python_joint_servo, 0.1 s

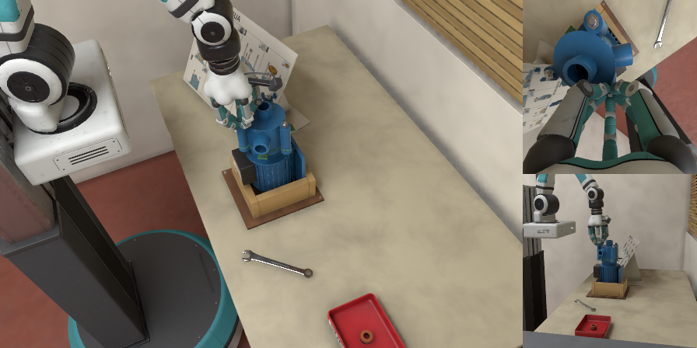R joints 17 3 140 2 33 167, 394 -94 275, 7 0 -100, -99 10 -7, 10, tips 0 -13 147, 13 -4 147, 8 10 147, -7 11 147, -12 -5 147. Torso joints 750. Base. Camera 230 -786 973, 17 60 -78, 93 -37 -8
arm.servo_j([0.291, 0.051, 2.449, 0.039, 0.575, 2.918])
arm.gripper.move(0.010)
arm.move_thumb(0.000, -0.013, 0.147)
arm.move_index(0.013, -0.004, 0.147)
arm.move_middle(0.008, 0.010, 0.147)
arm.move_ring(-0.007, 0.011, 0.147)
arm.move_little(-0.012, -0.005, 0.147)
torso.move(0.750)
base.move(0.000, 0.000, 0.000)

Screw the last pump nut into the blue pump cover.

arm.servo_j([0.293, 0.040, 2.447, 0.040, 0.588, 2.899])
arm.gripper.move(0.000)
arm.move_thumb(0.000, -0.007, 0.144)
arm.move_index(0.009, -0.002, 0.145)
arm.move_middle(0.004, 0.008, 0.144)
arm.move_ring(-0.006, 0.004, 0.144)
arm.move_little(-0.006, -0.005, 0.144)
